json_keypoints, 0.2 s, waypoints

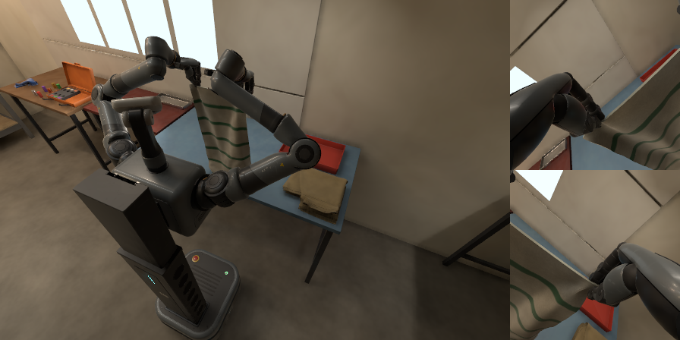R 456 -120 538, 22 2 -97, 97 10 22, 0, tips 13 37 124, 24 51 125, 6 51 126, -13 47 121. L 465 102 539, 23 -4 -97, -96 17 -23, 0, tips 12 -39 123, 23 -45 123, 6 -51 126, -13 -48 121. Base. Camera -324 -508 965, 66 28 -70, 40 -92 1
{"right": {"points": [429.2, -122.8, 655.0, 446.1, -121.3, 535.8, 465.5, -119.3, 540.2], "thumb": [13.1, 36.7, 124.1], "index": [23.8, 51.4, 125.2], "middle": [5.6, 50.9, 125.8], "ring": [-12.6, 47.4, 120.9]}, "left": {"points": [438.5, 106.8, 656.1, 455.9, 103.5, 537.0, 475.1, 100.2, 541.5], "thumb": [12.5, -39.2, 123.1], "index": [23.3, -44.7, 122.9], "middle": [5.6, -51.3, 126.5], "ring": [-12.6, -48.0, 121.4]}, "base": [0.0, 0.0, 0.000]}

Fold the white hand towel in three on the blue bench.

{"right": {"points": [448.5, -123.9, 644.1, 464.5, -122.3, 524.7, 483.9, -120.3, 529.0], "thumb": [20.3, 69.7, 109.2], "index": [21.9, 30.5, 115.6], "middle": [5.6, 39.0, 119.2], "ring": [-12.3, 47.4, 120.8]}, "left": {"points": [459.0, 106.2, 645.7, 475.1, 103.3, 526.4, 494.4, 99.9, 530.8], "thumb": [20.5, -68.4, 109.6], "index": [21.7, -30.8, 115.7], "middle": [5.6, -38.8, 119.7], "ring": [-12.2, -47.9, 121.4]}}
